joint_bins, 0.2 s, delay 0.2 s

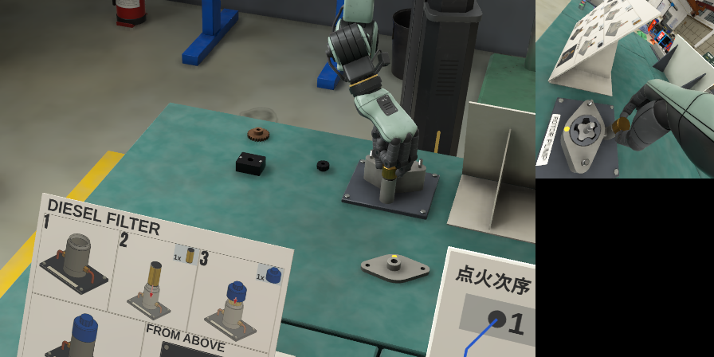R joints -81 3 117 28 -94 -42, 42 449 96, 0 0 -100, -66 75 0, 14, tips 16 32 149, 24 77 150, 8 54 84, -13 51 75. Torso joints 727. Base. Camera 312 1957 1099, -1 -82 -57, -100 0 2

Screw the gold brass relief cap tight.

128 128 128 128 128 128 47 127 125 129 129 130 128 128 128 128 128 128 128 128 128 128 128
